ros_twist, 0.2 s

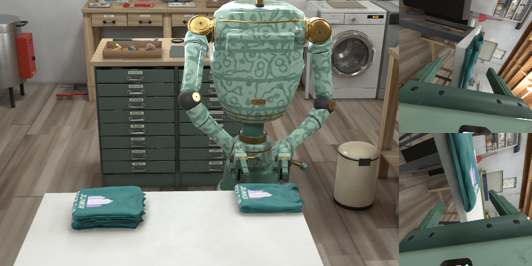R 462 -78 795, 97 10 -20, 20 2 98, 100. L 457 73 791, 97 -11 -21, 21 -3 98, 100. Base. Camera 2388 -286 1803, -92 2 -38, 2 100 1

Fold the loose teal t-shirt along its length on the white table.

right_twist: {linear: {x: 0.082, y: 0.004, z: -0.006}, angular: {x: 0.00, y: 0.00, z: 0.00}}
right_gripper: {position: 0.100}
left_twist: {linear: {x: 0.083, y: 0.001, z: -0.005}, angular: {x: 0.00, y: 0.00, z: 0.00}}
left_gripper: {position: 0.100}
cmd_vel: {linear: {x: 0.000, y: 0.000}, angular: {z: 0.00}}
